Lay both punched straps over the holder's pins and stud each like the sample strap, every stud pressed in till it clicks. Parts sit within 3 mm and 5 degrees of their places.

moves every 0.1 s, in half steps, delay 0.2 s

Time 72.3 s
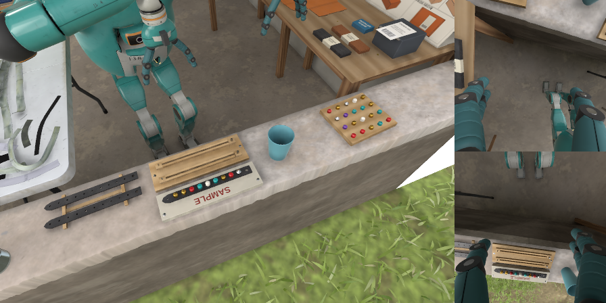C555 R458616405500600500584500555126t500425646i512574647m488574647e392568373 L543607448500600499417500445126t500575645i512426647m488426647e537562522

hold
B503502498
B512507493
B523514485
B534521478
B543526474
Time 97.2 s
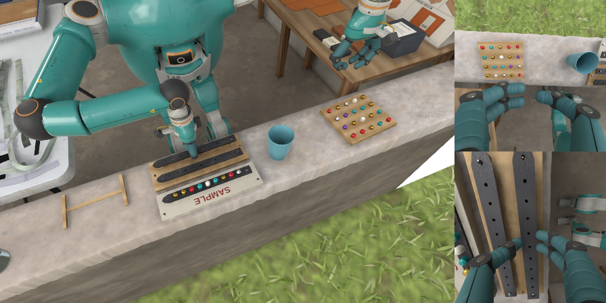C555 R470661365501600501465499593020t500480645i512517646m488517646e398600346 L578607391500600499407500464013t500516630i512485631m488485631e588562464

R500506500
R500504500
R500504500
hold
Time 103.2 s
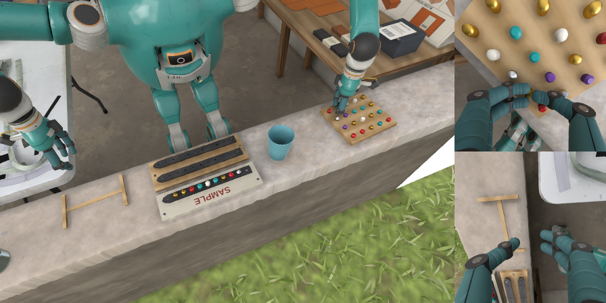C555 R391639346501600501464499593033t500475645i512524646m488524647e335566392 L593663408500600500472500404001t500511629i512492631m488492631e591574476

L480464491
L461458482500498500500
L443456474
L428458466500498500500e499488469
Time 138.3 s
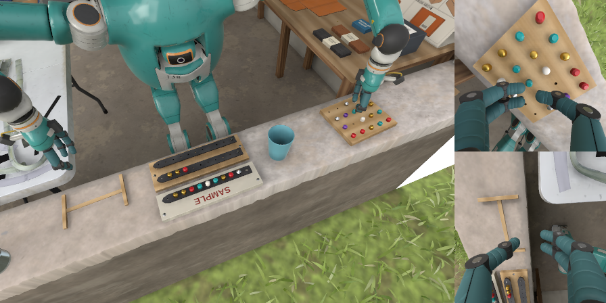C555 R391639346501600501464499593033t500475645i512524646m488524647e335565392 L605655403499600500472500404014t500516630i512485631m488485631e591573473

hold
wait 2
L500508500
L500518500
L500524500
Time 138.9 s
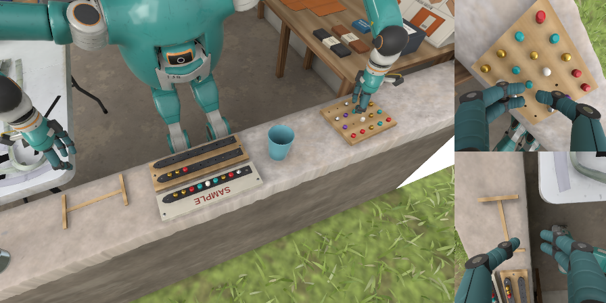C555 R391639346501600501464499593033t500475645i512524646m488524647e335565392 L605656403500600500472500404014t500516630i512485631m488485631e591573473

L500526500
L500522500
L500514500t500495500i500505500m500505500
L500508500t500494500
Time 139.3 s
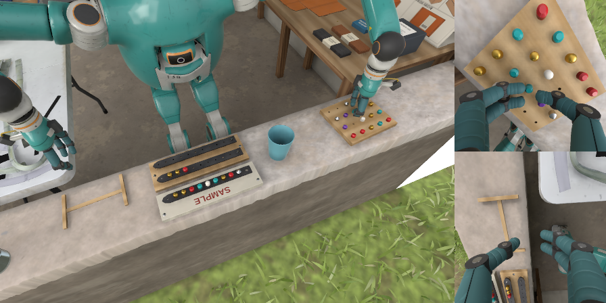C555 R391639346501600501464499593033t500475645i512524646m488524647e335565392 L605661403500600500472500404014t500516630i512485631m488485631e592574471

L500504500i500506500m500505500
L500502500t500496500i500506500m500506500
Lt500496500i500506500m500505500
Lt500501499i500501499m500501499
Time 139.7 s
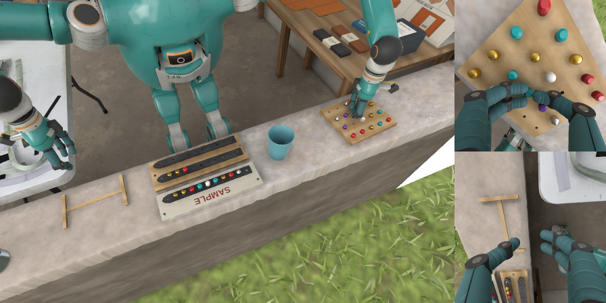C555 R391639346501600501464499593033t500475645i512524646m488524647e335565392 L605663403500600500472500404004t500511630i512489631m488490631e592575471

Lt500499498i500502498m500502498
hold
Lt500497499i500503499m500503499
L500492500
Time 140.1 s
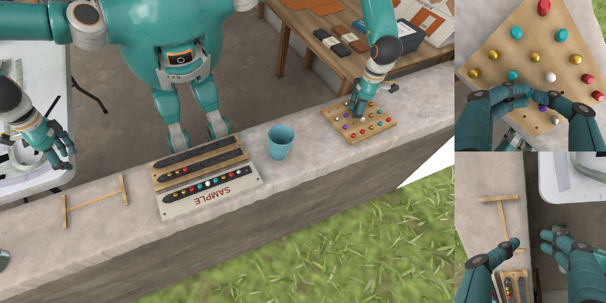C555 R391639346501600501464499593033t500475645i512524646m488524647e335565392 L605663403500600500472500404002t500511630i512492631m488491631e592575471

L498484500
L494472499
L485462494
L466456488
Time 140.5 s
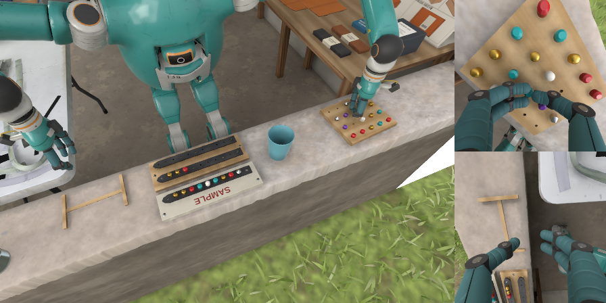C555 R391639346501600501464499593033t500475645i512524646m488524647e335565392 L605662403500600500472500404001t500511630i512493631m488492631e592575471

L447454479
L432456473500498500500
L419458470500496500500e496484481
L413464467502496500500
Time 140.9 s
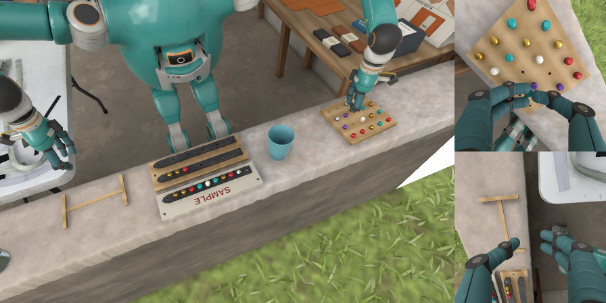C555 R391639346501600501464499593033t500475645i512524646m488524647e335565392 L598652400500600500472500404001t500511630i512493631m488492631e591573472

L410468464502496500500
L408472465500496500500
L408476465500496500500
L406480465500496502500e488486439
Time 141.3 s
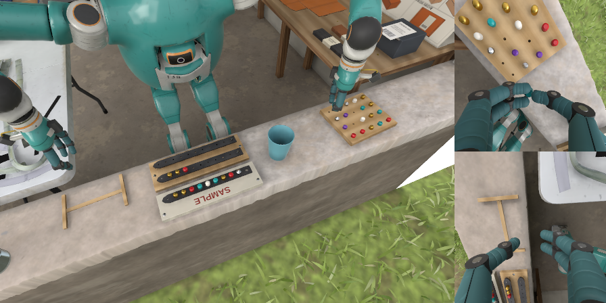C555 R391639346500600501464499593033t500475645i512524646m488524647e335565392 L579644393500600500475500403001t500511630i512493631m488492631e591570466

L406484463500496502500e484482437
L406486463500494500500
L406490463500494500500
L406494463500494502500
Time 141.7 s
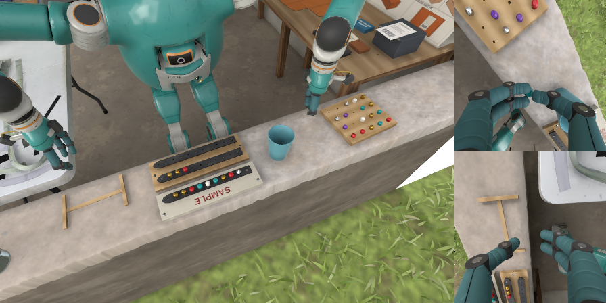C555 R391639346500600501464499593033t500475645i512524646m488524647e335566392 L558639386500600500478500402001t500511630i512493631m488492631e588567453

L407496461500494502500
L408500462500494500500e459490422
L407502461500494500500e451490420
L407506461500494500500e446492423
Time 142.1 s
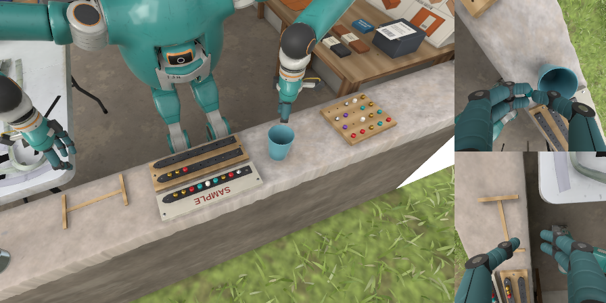C555 R391639346500600501464499593033t500475645i512524646m488524647e335566392 L537638378500600500483500401001t500511630i512493631m488492631e582566436

L405508461500494500500
L407512461498494500500
L407514461498494501500
L408518462500494502500
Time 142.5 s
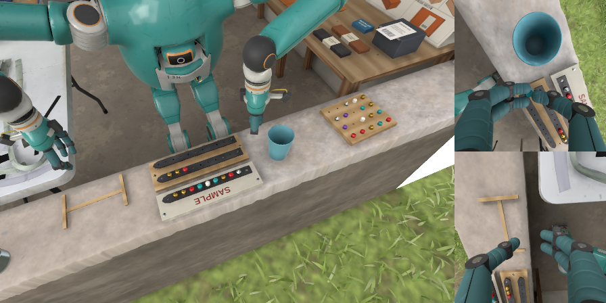C555 R391639346500600501464499593033t500475645i512524646m488524647e335566392 L516639369500600501487501401001t500511630i512493631m488492631e570564418

L410522462500494500500
L414526463498496500500e424514447
L418530466e426514456
L429532471498498501500
